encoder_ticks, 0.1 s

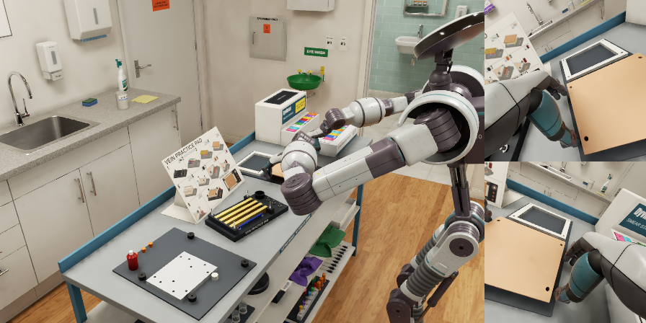R joints 60 61 -63 112 -141 58 -114, 670 -263 43, 0 18 -98, 99 -10 -1, 70, tips 22 13 153, 30 103 155, 6 103 155. L joints 73 33 -77 107 28 -79 82, 691 5 44, 1 -10 -99, -99 -11 0, 100, tips 21 3 153, 34 -118 155, 9 -118 154. Torso joints 531. Base. Camera -117 1633 1023, 48 -76 -44, -85 -52 -3
2736,2739,1327,3326,439,2709,749,70,22,13,153,30,103,155,6,103,155,2876,2422,1166,3264,2361,1150,2976,100,21,3,153,34,-118,155,9,-118,154,531,0,0,2048

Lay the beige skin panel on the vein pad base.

2731,2734,1325,3324,429,2707,754,70,22,12,153,30,103,155,6,103,155,2872,2417,1165,3258,2356,1153,2977,100,21,2,153,34,-118,155,9,-118,154,531,0,0,2048
